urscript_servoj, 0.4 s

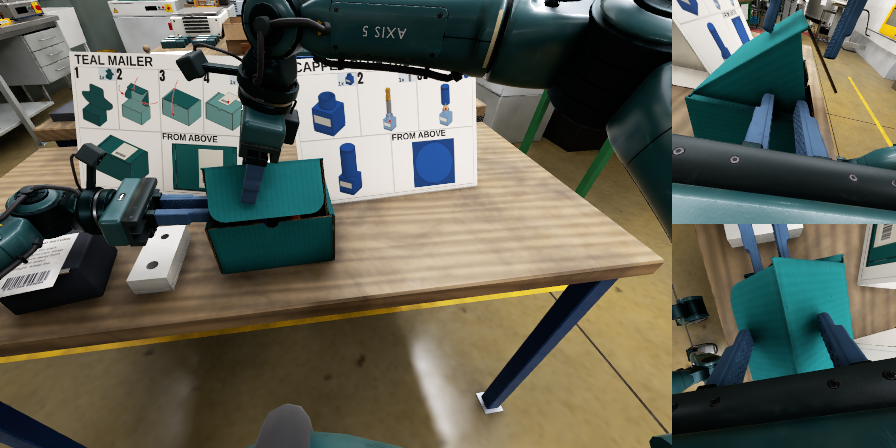R joints 111 11 -98 77 -69 70 -29, 512 60 171, 14 33 -93, 99 3 16, 70. L joints 52 50 -51 84 -35 63 -81, 516 142 117, 6 -99 -13, -100 -6 -2, 22. Torso joints 270. Base. Camera 112 -12 407, 76 -11 -65, -14 -99 0
servoj([1.9345, 0.2003, -1.7088, 1.3519, -1.1971, 1.2217, -0.5016]) # right
rq_move(93) # right
servoj([0.9118, 0.8738, -0.8964, 1.4639, -0.6072, 1.0955, -1.4214]) # left
rq_move(203) # left
set_torso([0.270])
set_base([0.000, 0.000, 0.0000])

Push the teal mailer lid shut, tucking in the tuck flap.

servoj([1.8677, 0.1381, -1.6933, 1.1604, -1.1361, 1.2982, -0.6272]) # right
rq_move(94) # right
servoj([0.9118, 0.8722, -0.9073, 1.4583, -0.6222, 1.0977, -1.4196]) # left
set_base([0.000, 0.000, 0.0001])
